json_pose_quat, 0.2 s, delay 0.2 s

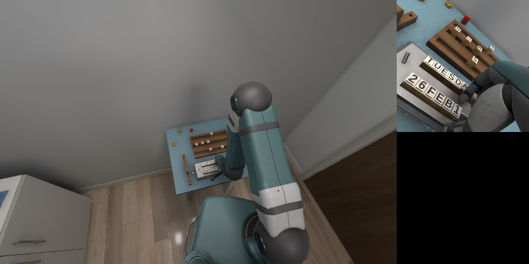R 356 165 40, -6 0 -100, 91 41 -6, 22, tips 15 21 124, 15 72 125, 6 44 74. Base. Head 14 56. Camera 8 190 900, 54 14 -83, 25 -97 0
{"arm": {"position": [0.356, 0.165, 0.040], "rotation": [0.026, -0.544, -0.838, 0.017], "gripper": 0.022, "thumb": [0.015, 0.021, 0.124], "index": [0.015, 0.072, 0.125], "middle": [0.006, 0.044, 0.074]}, "base": [0.000, 0.000, 0.000], "head": [0.251, 0.979]}

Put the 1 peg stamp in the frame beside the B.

{"arm": {"position": [0.357, 0.166, 0.052], "rotation": [0.027, -0.544, -0.839, 0.017], "gripper": 0.023, "index": [0.016, 0.073, 0.126]}}
